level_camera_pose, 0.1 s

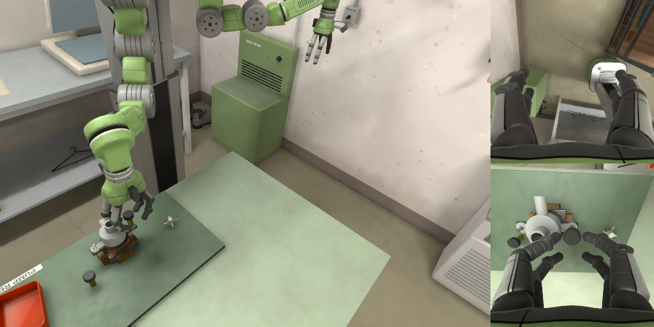R -241 622 484, 0 100 0, 64 0 77, 32, tips 19 -24 147, 18 24 147, -18 24 147, -18 -24 147. L 344 458 1258, 0 100 0, -52 0 -86, 126, tips 18 74 147, 18 -74 147, -18 -74 147, -18 74 147. Base. Camera 745, 5 65 75, 100 -8 0
R440655371500600500564500577032t500500500i500500500m500500500r500500500 L586614565500600500448500414126t500500500i500500500m500500500r500500500 B500500500

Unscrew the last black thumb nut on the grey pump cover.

R439655370500600500586500551032i500501500m500499499
